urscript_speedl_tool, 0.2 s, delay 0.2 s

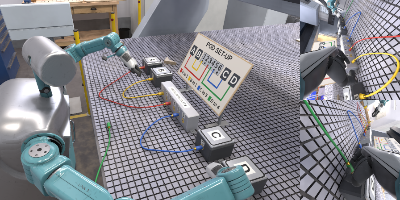R 247 650 453, 40 91 14, -32 0 95, 4, tips 19 33 106, 19 58 108, 7 45 63. L -64 549 1060, 38 88 30, -62 0 78, 14, tips 17 -27 106, 17 -68 108, 7 -43 74. Base. Camera 677, 1 56 83, 100 -1 0

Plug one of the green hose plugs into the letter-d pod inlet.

speedl(in_tool([-0.012, 0.000, 0.009, 0.00, 0.00, 0.00]), a=5) # right
rq_move(255) # right
set_thumb([0.000, 0.000, 0.000]) # right
set_index([0.000, 0.000, 0.000]) # right
set_middle([0.000, 0.000, 0.000]) # right
speedl(in_tool([0.000, 0.000, 0.000, 0.00, 0.00, 0.00]), a=5) # left
rq_move(218) # left
set_thumb([0.000, 0.000, 0.000]) # left
set_index([0.000, 0.000, 0.000]) # left
set_middle([0.000, 0.000, 0.000]) # left
set_base([0.000, 0.000, 0.00])
